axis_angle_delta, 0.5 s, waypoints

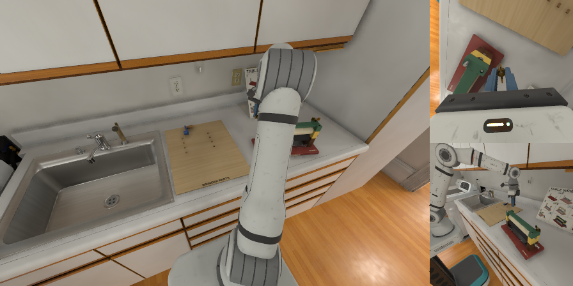R 548 -327 183, 0 0 -100, 91 42 0, 16. Base. Camera 0 119 649, 67 -27 -69, -38 -93 0

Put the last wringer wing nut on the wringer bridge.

position: -7.1 -3.1 1.0; rotation: -0.26 0.33 -0.91 0.9; gripper: 0.0
base: 0.0 0.0 0.0
